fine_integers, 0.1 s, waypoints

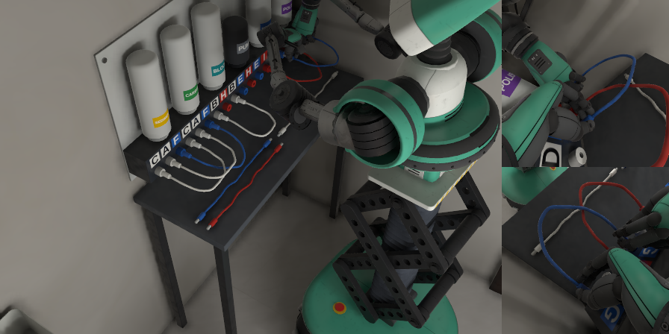R 606 -310 133, 20 -48 -85, -17 84 -51, 6, tips 14 34 125, 25 54 126, 7 56 125, -10 42 56, -22 41 51. L 585 -179 134, 15 -19 -97, -12 97 -21, 6, tips 15 -36 125, 24 -57 126, 6 -58 126, -10 -43 56, -22 -42 51. Base. Camera -392 1025 1241, 48 -49 -73, -73 -68 -3
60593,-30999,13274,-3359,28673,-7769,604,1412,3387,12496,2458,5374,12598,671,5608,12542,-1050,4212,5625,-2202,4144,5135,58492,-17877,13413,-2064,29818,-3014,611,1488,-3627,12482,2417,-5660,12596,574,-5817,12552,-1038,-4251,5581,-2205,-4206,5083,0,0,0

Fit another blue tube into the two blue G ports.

61022,-30873,13274,-3385,28605,-7743,0,1694,5919,11530,2136,4239,12132,599,4590,12056,-976,4148,5641,-2132,4063,5207,58932,-17469,13213,-2201,29898,-2956,0,1701,-5913,11589,2202,-4579,12155,556,-4771,12064,-1058,-4271,5563,-2162,-4207,5073,5,5,4
